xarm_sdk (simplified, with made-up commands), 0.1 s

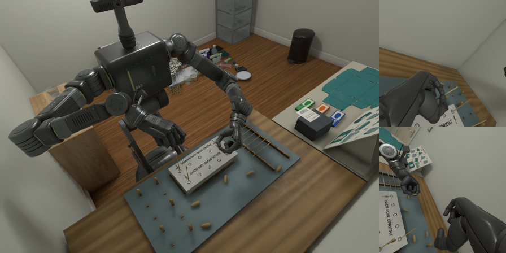R 490 -120 297, 33 5 -94, 74 61 29, 19, tips 16 23 106, 17 70 107, 6 44 74, -10 40 66, -21 39 59. L 527 46 170, -15 -94 -31, -99 15 3, 0, tips 18 -40 106, 19 -52 108, 7 -45 64, -10 -42 58, -22 -41 52. Base. Camera 929 -308 878, -59 35 -72, 60 80 -10
right.set_servo_cartesian([489.7, -119.8, 297.2, 162.9, 9.3, 126.7])
right.set_gripper_position(166)
right.move_thumb(16.5, 23.1, 106.1)
right.move_index(17.0, 70.1, 107.4)
right.move_middle(6.2, 43.6, 74.4)
right.move_ring(-10.1, 40.0, 65.7)
right.move_little(-21.2, 39.4, 59.3)
left.set_servo_cartesian([527.4, 45.9, 169.7, 173.9, -71.8, -92.8])
left.set_gripper_position(0)
left.move_thumb(18.0, -39.7, 105.8)
left.move_index(19.5, -52.2, 107.7)
left.move_middle(6.5, -44.8, 64.3)
left.move_ring(-10.5, -41.6, 58.0)
left.move_little(-21.8, -41.1, 52.2)
base.move(0.0, 0.0, 0.0)

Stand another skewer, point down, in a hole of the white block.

right.set_gripper_position(173)
right.move_thumb(16.5, 22.6, 105.9)
right.move_index(16.2, 70.2, 107.4)
right.move_middle(6.2, 43.6, 74.3)
right.move_ring(-10.1, 40.1, 65.5)
right.move_little(-20.9, 39.5, 59.3)
left.set_servo_cartesian([517.5, 17.0, 175.3, 179.2, -82.0, -97.9])
left.move_thumb(18.0, -42.6, 104.6)
left.move_index(19.7, -49.3, 106.0)
left.move_middle(6.5, -44.9, 64.4)
left.move_ring(-10.6, -41.8, 57.9)
left.move_little(-21.3, -40.7, 52.3)
